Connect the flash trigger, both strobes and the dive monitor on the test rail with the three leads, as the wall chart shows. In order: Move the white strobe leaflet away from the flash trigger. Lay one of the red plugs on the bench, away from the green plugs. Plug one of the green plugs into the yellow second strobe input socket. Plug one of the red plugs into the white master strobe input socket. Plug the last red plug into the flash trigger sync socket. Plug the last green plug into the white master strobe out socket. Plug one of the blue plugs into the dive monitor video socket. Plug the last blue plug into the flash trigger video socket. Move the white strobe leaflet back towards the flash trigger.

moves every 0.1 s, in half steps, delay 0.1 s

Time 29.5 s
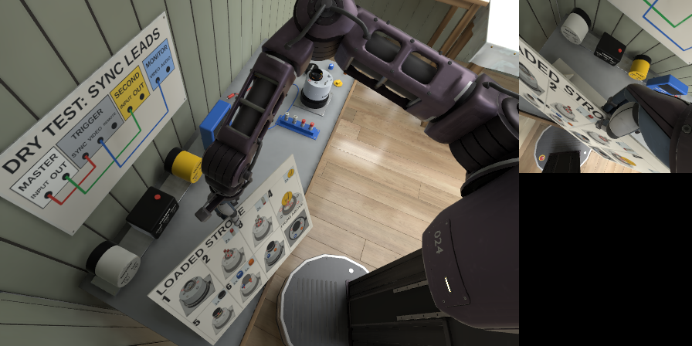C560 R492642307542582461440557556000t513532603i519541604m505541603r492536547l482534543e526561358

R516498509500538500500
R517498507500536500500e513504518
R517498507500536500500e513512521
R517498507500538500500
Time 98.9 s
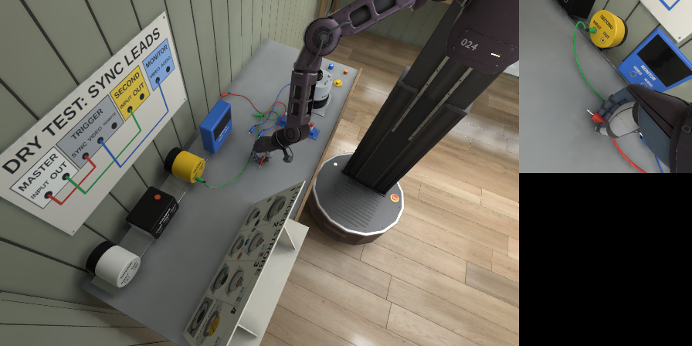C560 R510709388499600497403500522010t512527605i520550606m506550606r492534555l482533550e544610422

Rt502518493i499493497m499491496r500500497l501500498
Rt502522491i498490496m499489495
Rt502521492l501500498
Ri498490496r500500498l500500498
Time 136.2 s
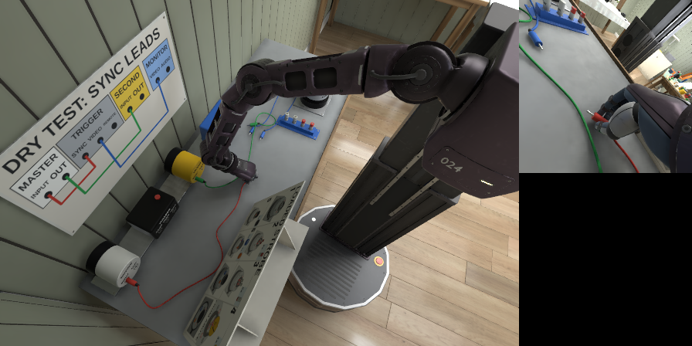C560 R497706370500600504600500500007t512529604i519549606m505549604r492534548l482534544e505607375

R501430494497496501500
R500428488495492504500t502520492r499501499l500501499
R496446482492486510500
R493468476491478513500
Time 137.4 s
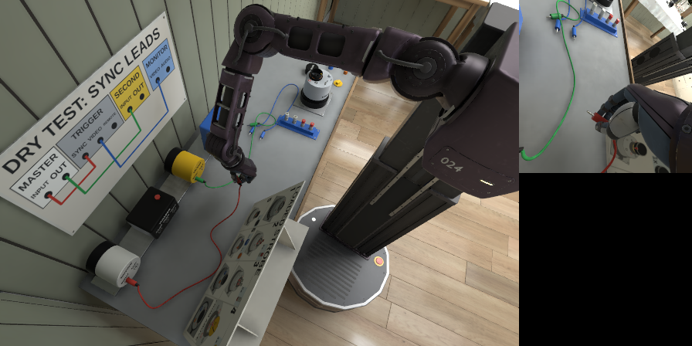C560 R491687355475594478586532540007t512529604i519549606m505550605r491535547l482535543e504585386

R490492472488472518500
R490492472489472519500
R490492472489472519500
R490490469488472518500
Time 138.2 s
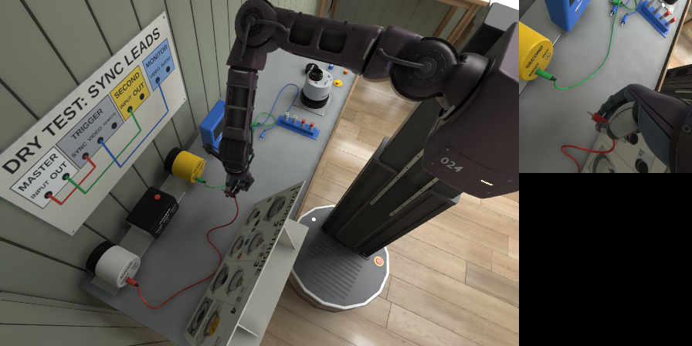C560 R486683342466579449550561561007t512529604i519549606m505550605r491535547l482535543e504583388

R490494476490476518500
R492494482492482514500
R496496486495488509500
R499498490497492505500
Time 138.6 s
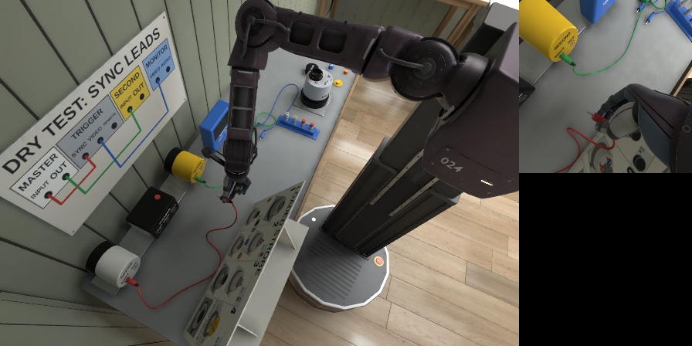C560 R483682337467572439533570564007t512529604i519549606m505550605r491535547l482535543e504583388

hold
hold
hold
B504501500
B515502500
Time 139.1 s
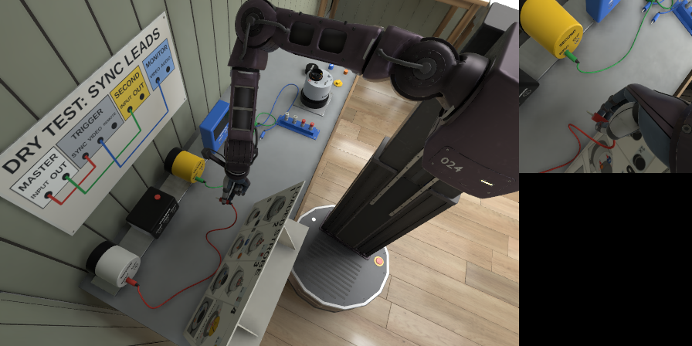C560 R483682337467571437530571564007t512529604i519549606m505550605r491535547l482535543e504583388

B531505500
B544507500
B551509500
B552508500
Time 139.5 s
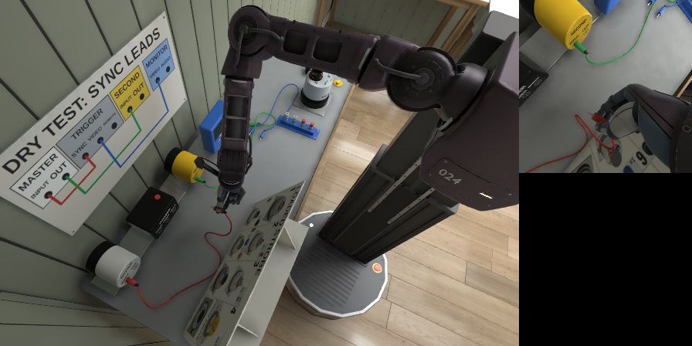C560 R478681327467570437530571564007t512529604i519549606m505550605r491535547l482535543e499584377

B546507500
B535506500
B519504500
hold
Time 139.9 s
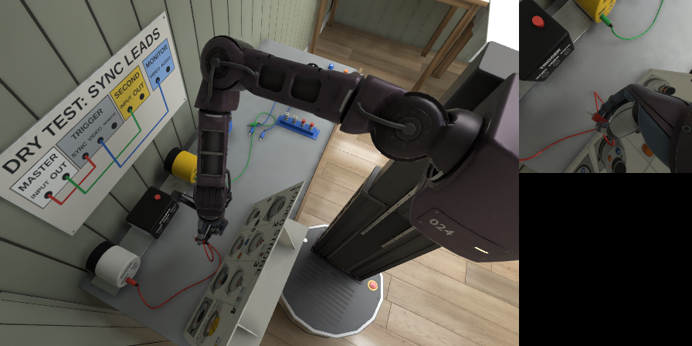C560 R468682306468571438530570564007t512529604i519549606m505550605r491535547l482535543e490583359

hold
hold
hold
hold
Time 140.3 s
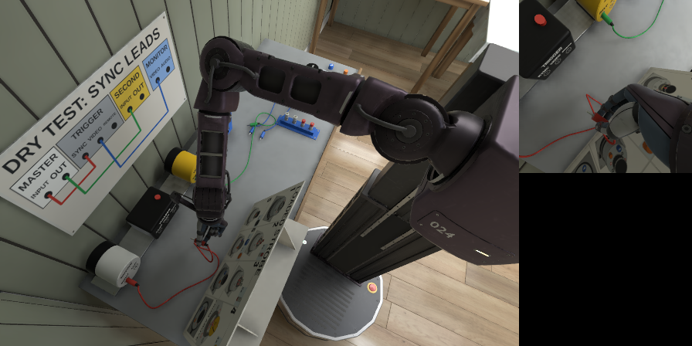C560 R469681307467571437530571564007t512529604i519549606m505550605r491535547l482535543e490583358

hold
hold
hold
R502530501
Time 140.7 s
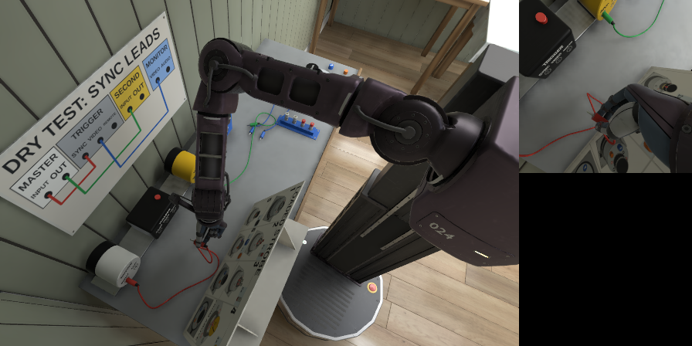C560 R469682306467571437530571564007t512529604i519549606m505550605r491535547l482535543e490583357

R502560501
R496566500
R490558501
R487546502
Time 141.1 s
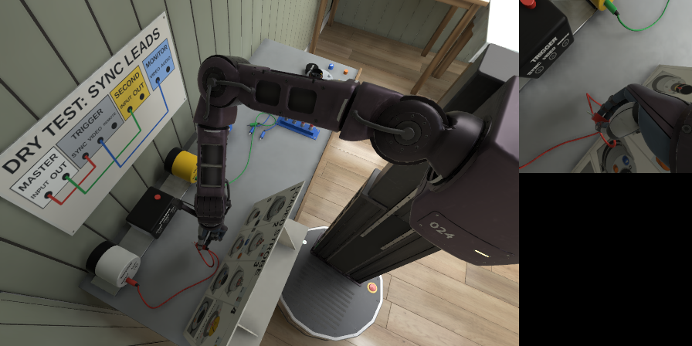C560 R468692306467571437530571564007t512529604i519549606m505550605r491535547l482535543e489590353

R488534500
R491520500
R494512499
hold
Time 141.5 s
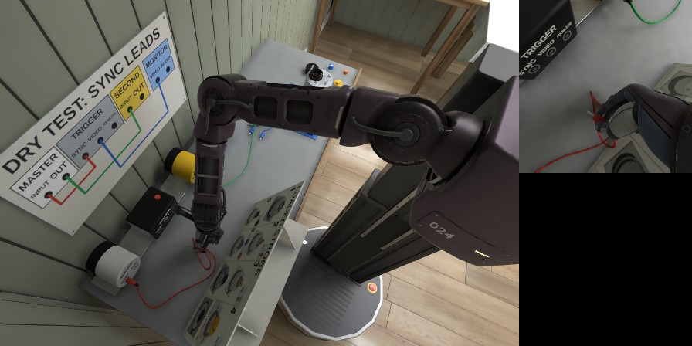C560 R465699306467571437530571564007t512529604i519549606m505550605r491535547l482535543e488596349

hold
hold
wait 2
R487498507500502500500
R469500515498504499500
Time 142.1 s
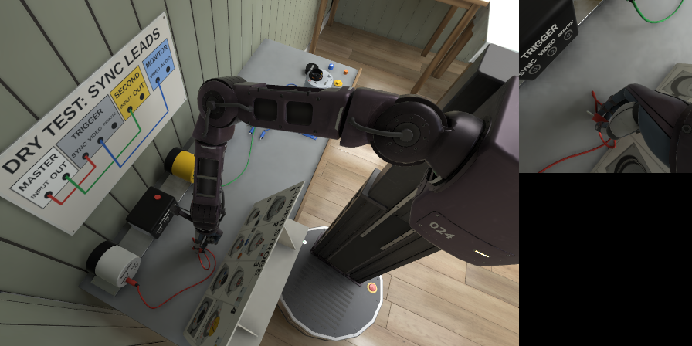C560 R465700306467571437530571564007t512529604i519549606m505550605r491535547l482535543e488596349

R452500524499504497500
R443500528499504497500
R443500525499504497500t503519493i499488495m500492497r500501500
R449500522
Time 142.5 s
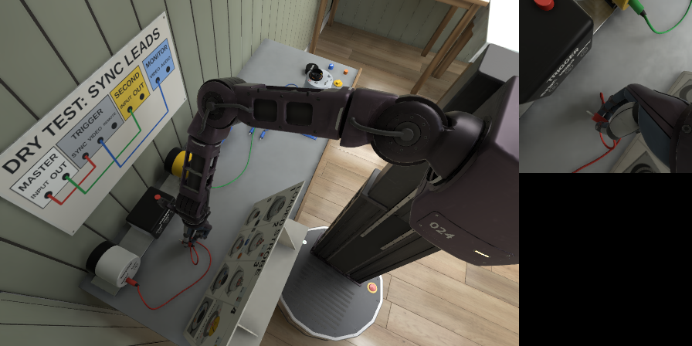C560 R453700312467571438534571562007t512529604i519549606m505550605r491535547l482535543e488597348

R462498520
R472498514
R484498509
R491498504
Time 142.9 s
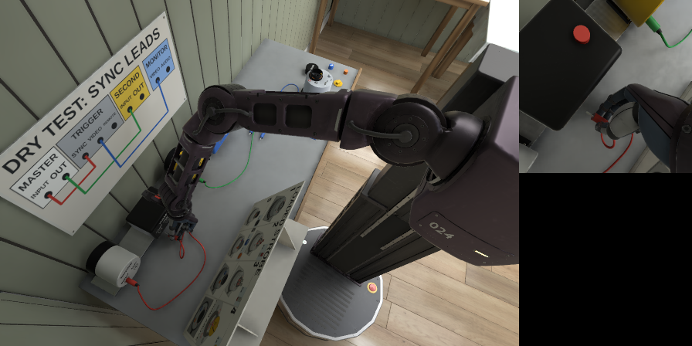C560 R445700316467571438534570562007t512529604i521548605m505550605r491536547l482535543e488599347

hold
hold
hold
R497498501
R495498502
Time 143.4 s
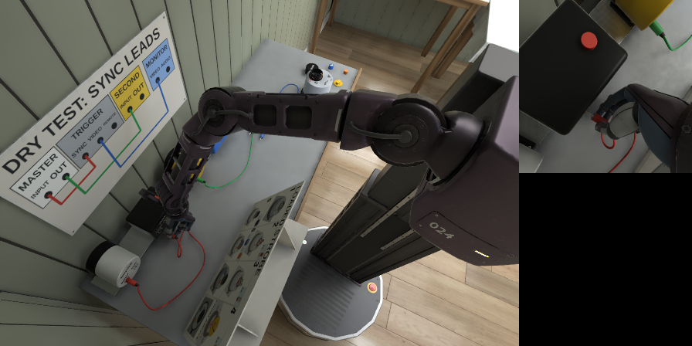C560 R444700316467571438534570562007t512529604i521548605m505550605r491536547l482535543e488600346

R494500503
R494500503
R492498502t504520493m499491496
R495498502
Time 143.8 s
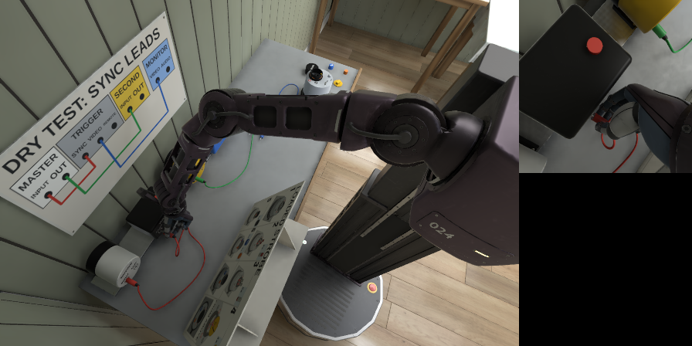C560 R442701317467571438534570562007t512529604i521548605m505550605r491536547l482535543e488601346

hold
R498498499
hold
hold
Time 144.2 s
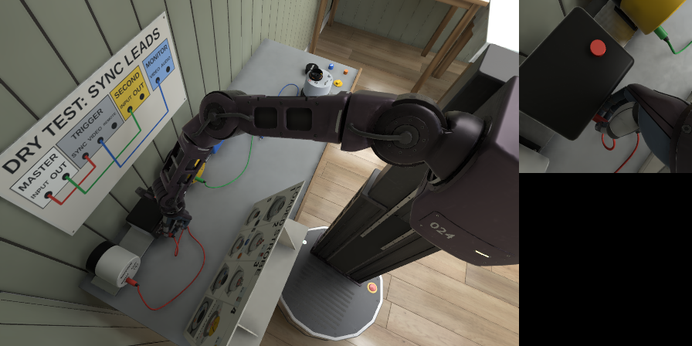C560 R442701318467571438534570562007t512529604i521548605m505550605r491536547l482535543e489601346

R495496502
R492496502t505520492
R489498503
R488498505499502502500
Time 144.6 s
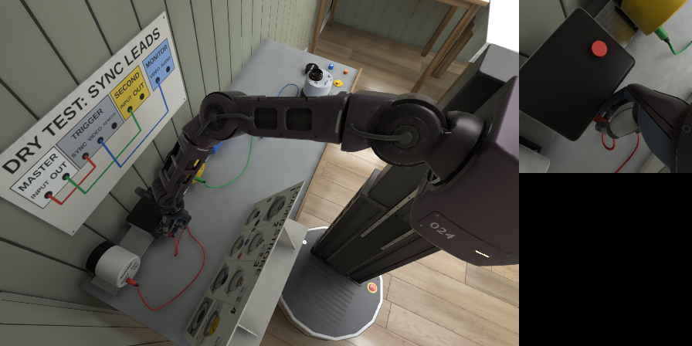C560 R441701318467571438535570562007t511529604i521548605m505550605r491536547l482535543e489602345

hold
hold
R497496501
R503496499t505516494i497491496m500493496
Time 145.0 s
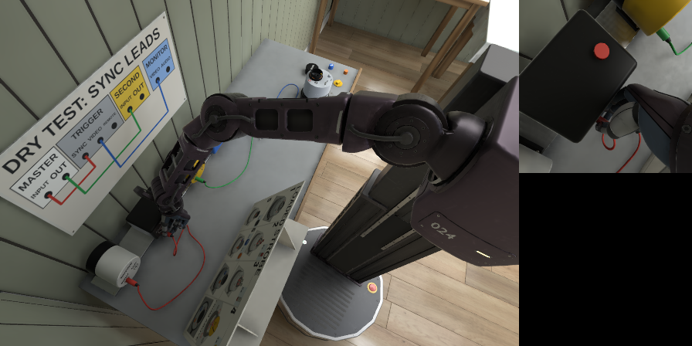C560 R440701318467571438535571562007t511529604i521548605m505550605r491536547l482535543e489602345

R504498497t502505499i499497499m500497499
Rt499499500i500501500m500501500
R501498498t499497500i501503500m500504500
Rt500496500i501505500m500505500
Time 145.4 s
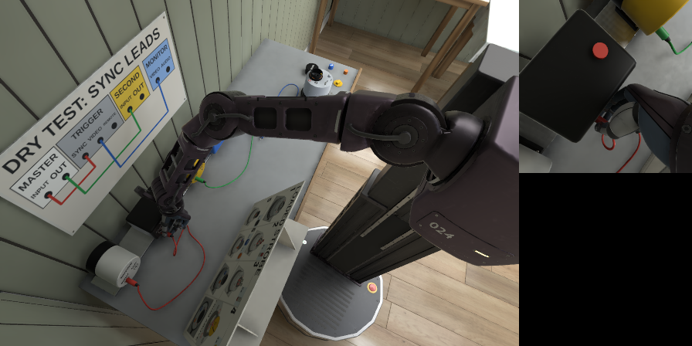C560 R441701318466571438535571562009t512527605i521549605m505550605r491536547l482535543e489601346

Rt501495500i500507500m500506500r500500501l500499503
Rt501497500i499505500m500503500r500498505
Rr500499504l501498505
Rl500500503
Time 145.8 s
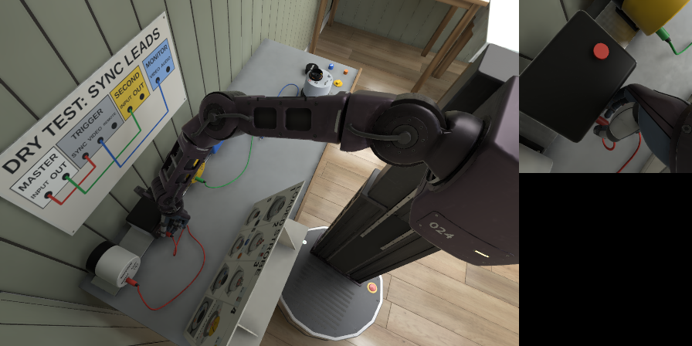C560 R440701318466571438535571562020t512523605i521555605m505556605r492535549l482534545e489602345

Rt501500500r500498503l500500502
Rr500498503l500500501
Rl500500501
R504498497501500498500r500500501l500500501
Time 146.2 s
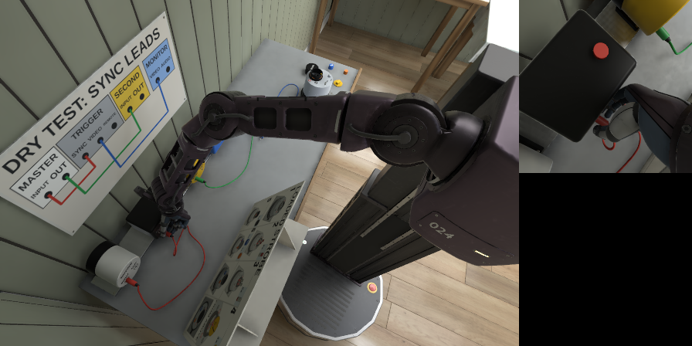C560 R440701318466571438535571562021t513523605i520556605m505556605r492533554l482534548e489602345

R510498494496506491500r500501501
R515498490492512486500r500501501l501499501
R519500490489516483500l501499501
R519500490490516481500
